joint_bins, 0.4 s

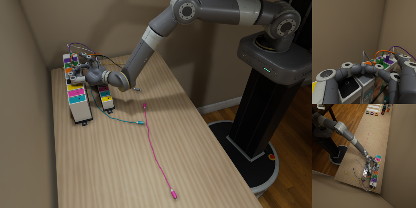R joints 28 76 8 71 49 -71 86, 823 -459 146, 64 -77 -5, -77 -64 2, 5, tips 0 -17 157, 30 95 176, 0 11 159, -30 94 176. Torso joints 835. Base. Camera 929 532 813, -35 -62 -70, -87 50 0

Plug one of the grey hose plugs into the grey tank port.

127 137 127 120 127 128 129 0 128 128 128 128 128 128 128 128 128 128 128 128 128 128 128 128
